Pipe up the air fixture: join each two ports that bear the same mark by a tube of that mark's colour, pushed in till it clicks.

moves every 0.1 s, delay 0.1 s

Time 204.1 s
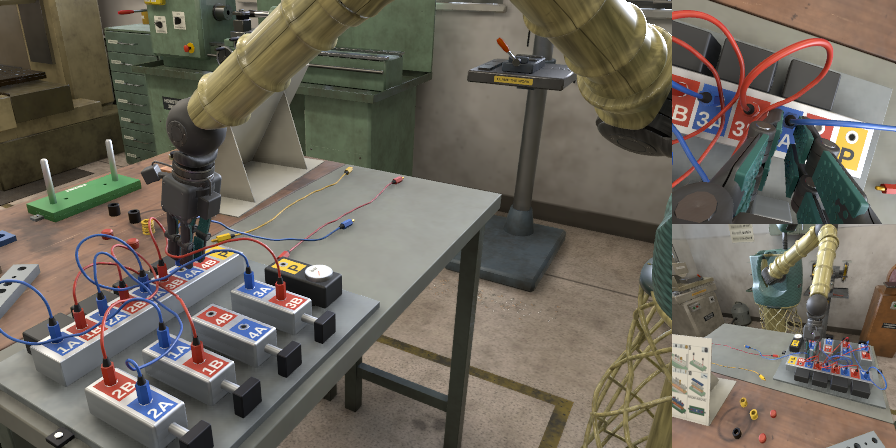C525 R435611467478596515554499584014e536488413

R500504500
hold
R500503500500500500500
hold
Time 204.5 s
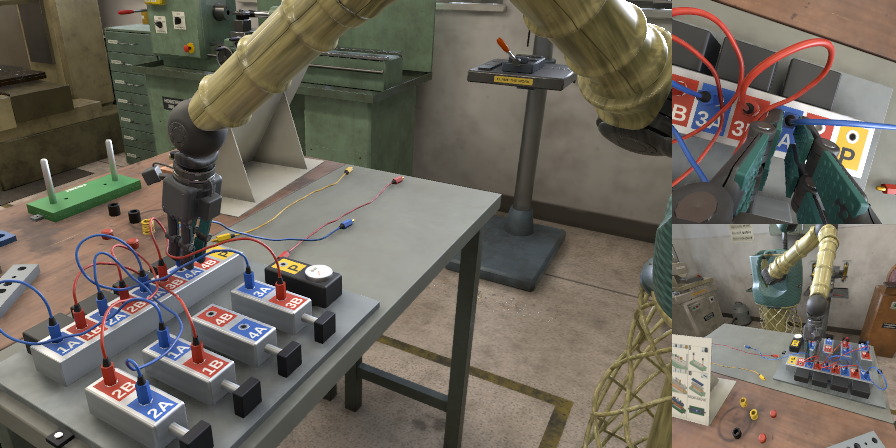C525 R435612467478596516554499584014e536488413

hold
R499507500
R499511500
R499514500
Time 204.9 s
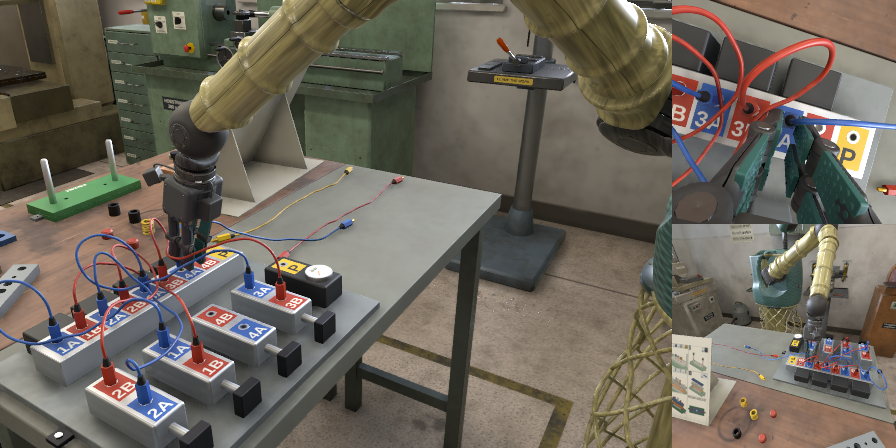C525 R435612467477596516554499584014e536488412

R499515500
R500519500
R499522500
R499522500
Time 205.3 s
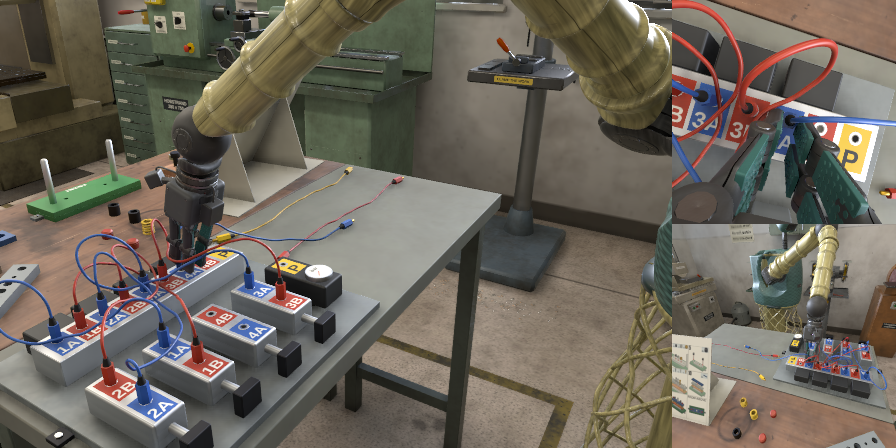C525 R435613467475595517554499584014e535489412

R499518500
R499513500
R499508500e495504503
R500503500e497502502
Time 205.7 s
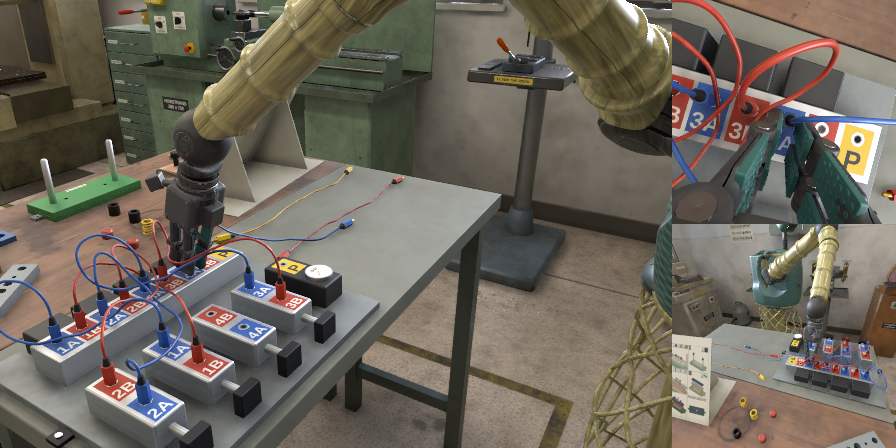C525 R435614467475595517554499584014e535489412

R500499500
R500498500
R500497500
hold
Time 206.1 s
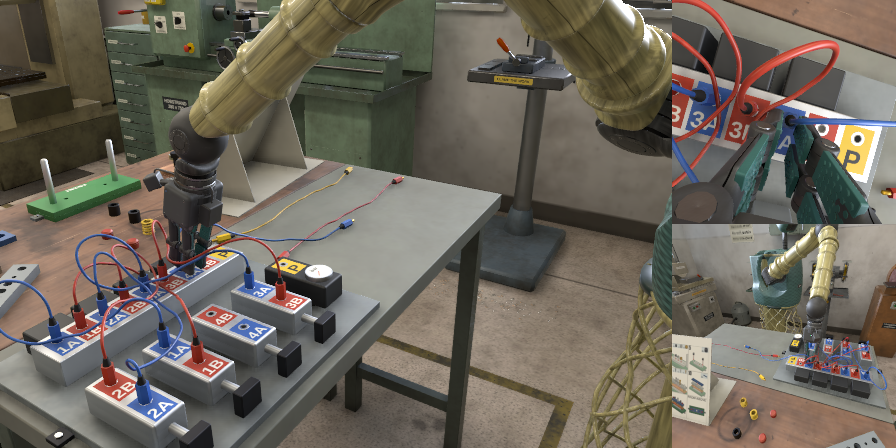C525 R435614467477596515554499584014e535489413

hold
R500497500500500500510
R500497500500500500507
hold
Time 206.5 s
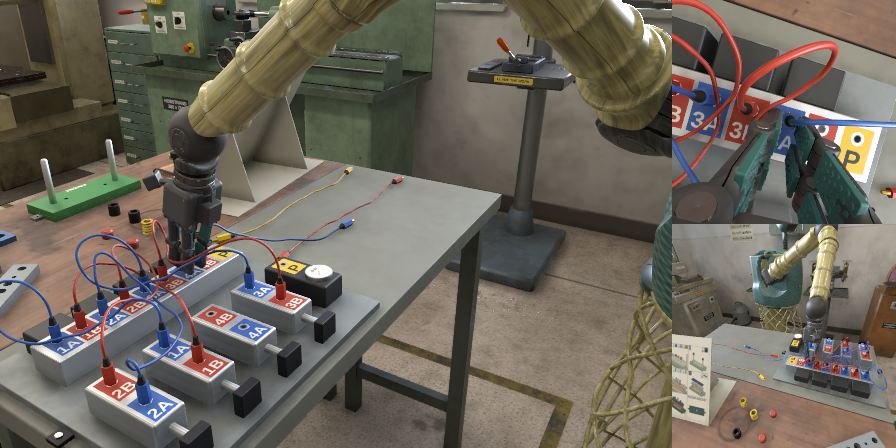C525 R435614468478596515554499584023e535489413

hold
R502494498
R505483497
R508471495
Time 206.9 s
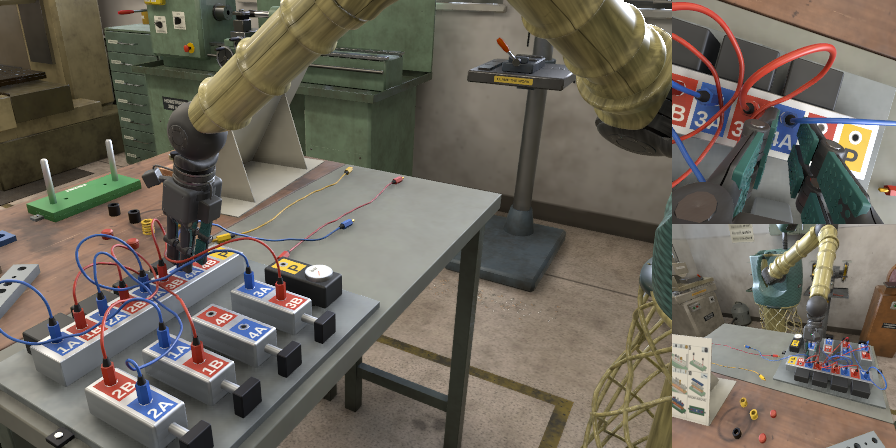C525 R435612467478596515554499584022e536488413

R511463494e521483492
R512466498499498499500e519481497
R515477505498496496500
R517487515496493493500
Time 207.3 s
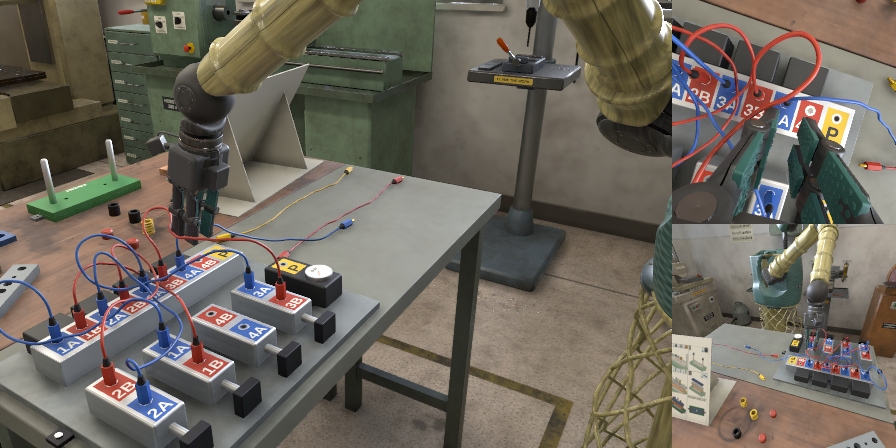C525 R440597466478597514552500585022e544480411

R520494522494489490500
R522497525494487488500
R522499525494487487500
R521500524495487486510e487494533
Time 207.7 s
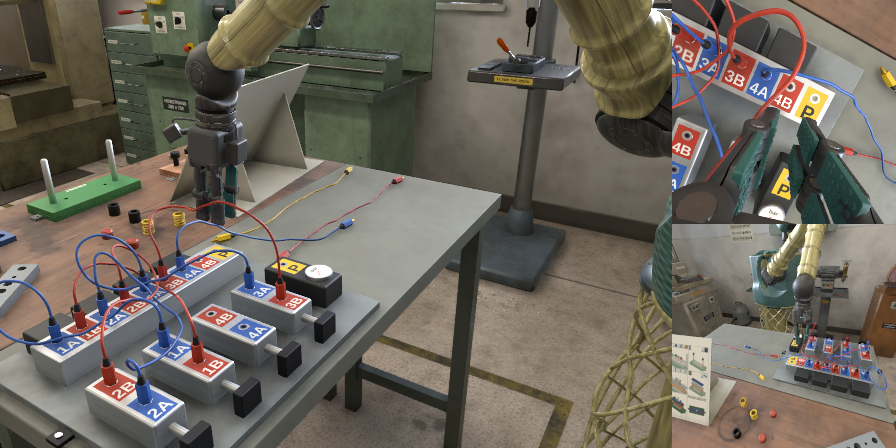C525 R449595475492600504538500593022e543471425

R520501526496487486500
R519502526497488486500
R519502526497488486500
R519502525498487486500
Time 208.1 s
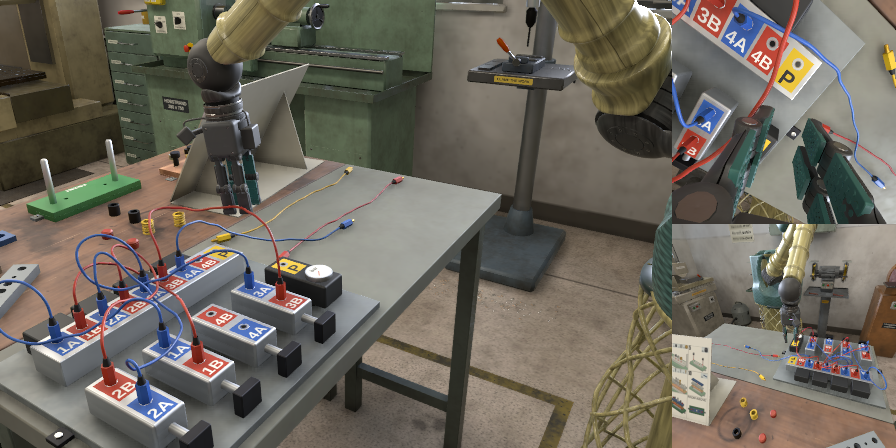C525 R458596487513599498519500598032e537469439

R519502524498487486500e486508516
R519503524499487486500
R518503524500487486500
R518503524501487486500
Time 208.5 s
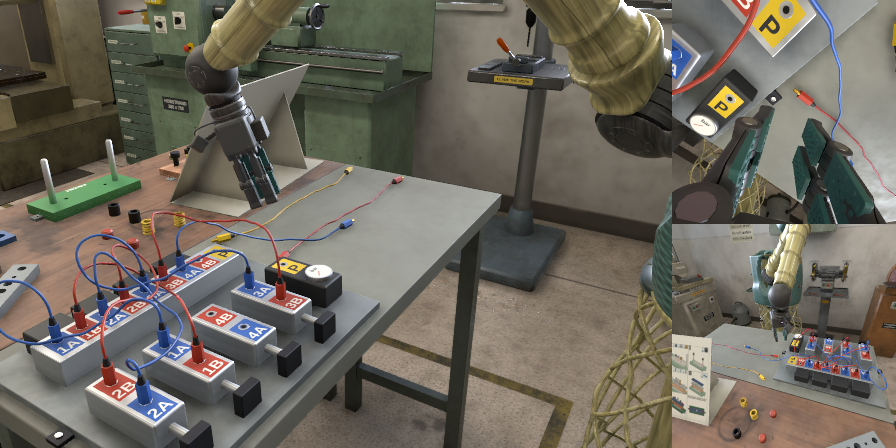C525 R466597498533594500499500600032e531471447

R518503523502487486500
R518503522502487486500
R518504522503488486500
R518504523504488486500e488518493
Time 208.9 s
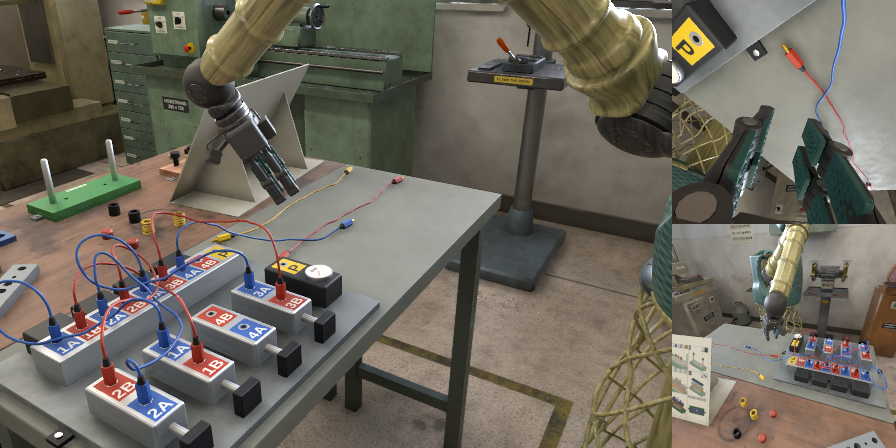C525 R474598508552585510480500598032e526476450

R517504522504487486500e489519490
R518504521505487486500
R518504521506487487500
R518505521506487488500
